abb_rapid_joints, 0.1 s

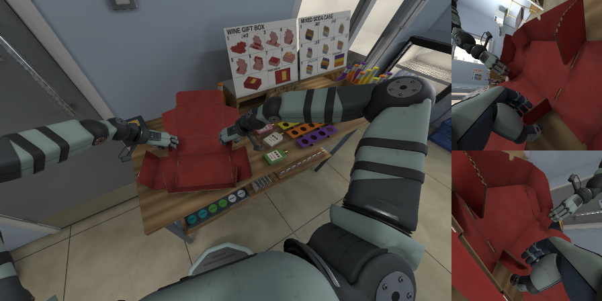R joints 128 41 43 110 28 -4 -105, 531 -162 880, 36 -21 -91, 25 96 -12, 32, tips 13 17 104, 18 62 105, 3 62 105, -10 62 103. L joints 118 29 42 86 9 -32 -120, 580 97 878, 39 -8 -92, 19 98 0, 32, tips 13 -17 104, 17 -62 106, 3 -62 105, -10 -62 102. Torso joints 641. Base. Camera 128 -21 1367, 59 -17 -79, -28 -96 0
T_ROB_R: MoveAbsJ [128.1,41.2,43.4,110.2,27.8,-4.5,-105.1], vmax, fine, tool0;
T_ROB_R: g_MoveTo 31.8;
T_ROB_R: Set_thumb [12.8,17.3,104.0];
T_ROB_R: Set_index [17.6,61.8,105.0];
T_ROB_R: Set_middle [3.0,61.6,105.0];
T_ROB_R: Set_ring [-10.2,62.4,102.5];
T_ROB_L: MoveAbsJ [118.4,29.4,41.6,86.1,8.8,-32.3,-120.0], vmax, fine, tool0;
T_ROB_L: g_MoveTo 32.0;
T_ROB_L: Set_thumb [12.7,-17.2,104.1];
T_ROB_L: Set_index [17.4,-61.8,105.7];
T_ROB_L: Set_middle [3.1,-61.8,105.2];
T_ROB_L: Set_ring [-10.4,-62.5,101.9];
Set_torso [641.0];
Set_base [0.0,0.0,0.0];

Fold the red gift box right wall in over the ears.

T_ROB_R: MoveAbsJ [128.0,41.1,43.4,110.1,27.7,-4.5,-105.1], vmax, fine, tool0;
T_ROB_R: g_MoveTo 32.2;
T_ROB_R: Set_thumb [12.9,16.6,103.8];
T_ROB_R: Set_index [17.6,61.9,105.0];
T_ROB_R: Set_middle [3.0,61.8,104.8];
T_ROB_R: Set_ring [-10.2,63.1,102.5];
T_ROB_L: MoveAbsJ [118.3,29.3,41.6,85.6,8.7,-32.4,-120.0], vmax, fine, tool0;
T_ROB_L: g_MoveTo 32.5;
T_ROB_L: Set_thumb [12.8,-17.1,104.0];
T_ROB_L: Set_index [17.4,-62.0,105.7];
T_ROB_L: Set_middle [3.0,-61.7,105.3];
T_ROB_L: Set_ring [-10.4,-61.9,101.9];
Set_base [-0.1,0.0,0.0];
